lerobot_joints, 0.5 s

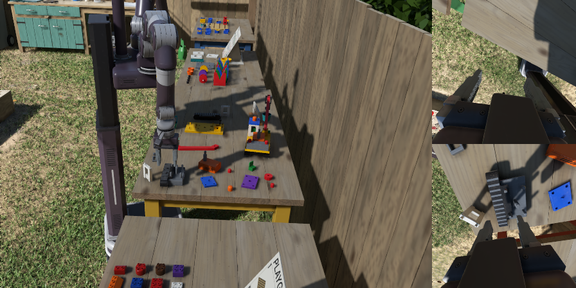R joints 88 50 34 105 -2 -9 -159, 71 -464 893, 1 0 -100, 96 -29 1, 54. L joints 66 24 26 104 0 26 -66, 208 514 1071, 0 0 -100, 0 -100 0, 94. Torso joints 879. Base. Camera -118 -1798 1677, 25 85 -46, 96 -26 4
{"right_j1.pos": 88.0, "right_j2.pos": 49.6, "right_j3.pos": 33.9, "right_j4.pos": 105.4, "right_j5.pos": -2.0, "right_j6.pos": -8.9, "right_j7.pos": -159.3, "right_grip.pos": 58, "left_j1.pos": 65.6, "left_j2.pos": 24.3, "left_j3.pos": 25.5, "left_j4.pos": 104.5, "left_j5.pos": -0.1, "left_j6.pos": 25.8, "left_j7.pos": -65.5, "left_grip.pos": 100, "t1.pos": 879.2, "forward.pos": 0.0, "left.pos": 0.0, "turn_left.pos": 0.0}

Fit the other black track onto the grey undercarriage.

{"right_j1.pos": 82.6, "right_j2.pos": 45.9, "right_j3.pos": 35.6, "right_j4.pos": 110.0, "right_j5.pos": -1.6, "right_j6.pos": -11.5, "right_j7.pos": -156.8, "right_grip.pos": 65, "left_j1.pos": 65.5, "left_j2.pos": 24.4, "left_j3.pos": 25.5, "left_j4.pos": 104.4, "left_j5.pos": -0.1, "left_j6.pos": 25.8, "left_j7.pos": -65.5, "left_grip.pos": 100, "t1.pos": 879.2, "forward.pos": 0.1, "left.pos": 0.0, "turn_left.pos": 0.0}
